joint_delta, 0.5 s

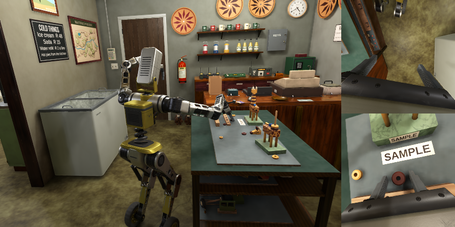R joints 64 43 -52 66 -144 92 75, 588 -454 29, 22 -44 -87, -90 -44 0, 57. L joints 148 23 -129 68 140 -104 32, 448 191 368, 0 0 -100, 0 100 0, 110. Torso joints 348. Base. Camera -1117 -907 635, 81 50 -30, 52 -86 -5

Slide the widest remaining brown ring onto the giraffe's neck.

R498500500500500498501466 B500500500
